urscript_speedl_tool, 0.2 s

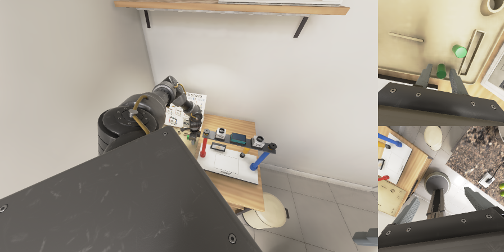R 340 298 -53, 0 100 0, 53 0 -85, 110. L 38 804 557, 0 100 0, 27 0 96, 43. Base. Head 58 49. Camera 834, 0 75 66, 100 0 0

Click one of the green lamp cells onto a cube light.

speedl(in_tool([0.000, 0.000, 0.000, 0.00, 0.00, 0.00]), a=5) # right
rq_move(0) # right
speedl(in_tool([0.002, 0.000, -0.002, 0.00, 0.00, 0.00]), a=5) # left
rq_move(248) # left
set_base([0.000, 0.000, 0.00])
set_head([0.00, 0.00])
